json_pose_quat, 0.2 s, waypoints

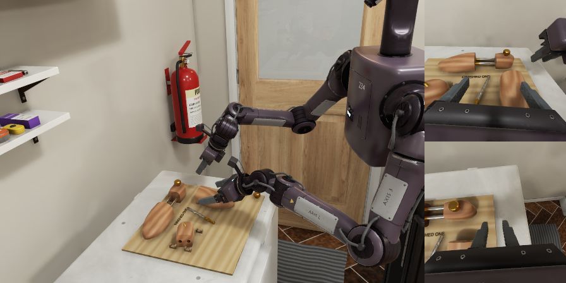R 601 -266 88, 51 -18 -84, -33 -94 0, 29. L 557 -89 92, 80 -42 -44, -46 -89 0, 105. Base. Camera 483 934 752, 5 -91 -42, -100 -3 -7
{"right": {"position": [0.601, -0.266, 0.088], "rotation": [0.047, 0.946, -0.159, 0.278], "gripper": 0.029}, "left": {"position": [0.557, -0.089, 0.092], "rotation": [0.127, 0.824, -0.202, 0.514], "gripper": 0.105}, "base": [0.000, 0.000, 0.000]}

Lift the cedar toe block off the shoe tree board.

{"right": {"position": [0.607, -0.275, 0.097], "rotation": [0.047, 0.947, -0.159, 0.274]}, "left": {"position": [0.535, -0.126, 0.092], "rotation": [0.105, 0.842, -0.176, 0.499]}}
